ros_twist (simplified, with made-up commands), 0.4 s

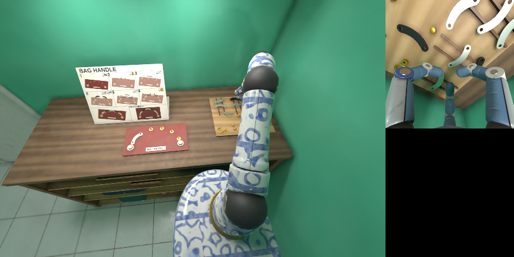R 620 -224 67, 0 1 -100, 99 10 0, 30, tips 0 -23 132, 19 11 133, -20 12 133. Base. Head -6 56. Camera 11 144 711, 56 -6 -82, -10 -99 0

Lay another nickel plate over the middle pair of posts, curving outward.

twist: {linear: {x: 0.040, y: -0.164, z: -0.019}, angular: {x: 0.01, y: 0.00, z: -0.07}}
gripper: {position: 0.030}
thumb: {thumb_x: 0.000, thumb_y: 0.000, thumb_z: 0.000}
index: {index_x: 0.000, index_y: 0.000, index_z: 0.000}
middle: {middle_x: 0.000, middle_y: 0.000, middle_z: 0.000}
cmd_vel: {linear: {x: 0.000, y: 0.000}, angular: {z: 0.000}}
head: {pan: 0.00, tilt: 0.00}
